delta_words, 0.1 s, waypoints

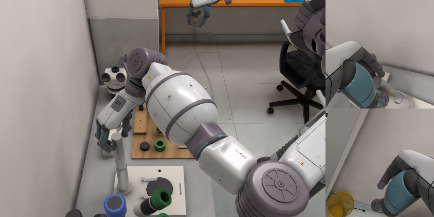R 163 840 1470, -18 98 3, -97 -18 16, 15, tips 22 33 154, 23 83 155, 9 55 93. L -139 740 623, -1 100 2, 68 -1 73, 39, tips 22 -28 153, 34 -87 155, 9 -88 155. Base. Camera 1893, 0 70 71, 100 0 0

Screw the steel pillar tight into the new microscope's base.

R near 1 tipaway 0 open 1t500500500i500500500m500500500 L up 1 ccw 33 tipright 1 close 1t500499500i500500500 B500500500
